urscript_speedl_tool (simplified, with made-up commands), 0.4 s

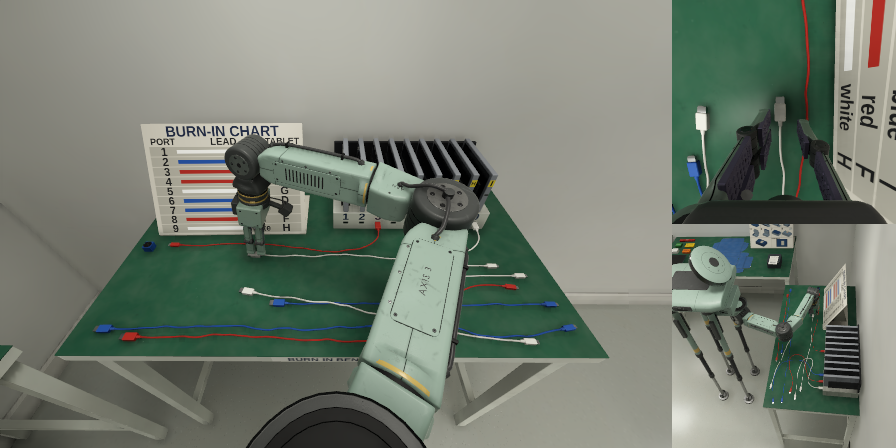R -200 503 463, -13 99 0, 6 0 100, 32. Base. Head 0 43. Camera 1351, 0 69 73, 100 0 0

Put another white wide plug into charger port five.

speedl(in_tool([-0.004, -0.011, 0.051, -0.02, 0.00, -0.04]), a=5)
rq_move(206)
set_base([0.000, 0.000, 0.000])
set_head([0.00, 0.00])
